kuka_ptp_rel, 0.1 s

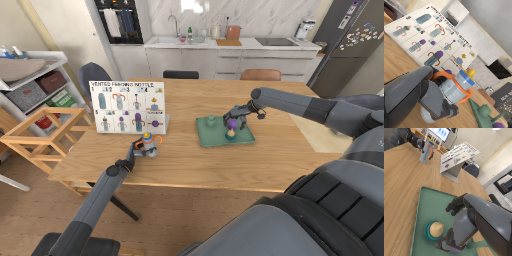R joints -9 90 -5 95 116 -47 -46, 484 -512 96, 0 1 -100, 82 57 0, 69, tips 17 4 123, 27 89 125, 6 89 124, -13 40 66. L joints 22 20 -38 85 96 -14 18, 605 -79 68, 2 -99 -12, -100 -2 0, 45, tips 17 -15 124, 26 -76 124, 6 -77 124, -15 -78 121. Torso joints 792. Head -30 45. Camera 121 -40 620, 62 -35 -70, -50 -87 0

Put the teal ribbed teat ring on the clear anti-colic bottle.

R: PTP_REL {A1 0.86, A2 -0.89, A3 -1.05, A4 -0.21, A5 -0.93, A6 0.19, A7 0.08}
R: GRIP(68.8)
L: PTP_REL {A1 0.01, A2 -0.03, A3 0.03, A4 -0.05, A5 0.04, A6 -0.04, A7 -0.05}
L: GRIP(30.1)
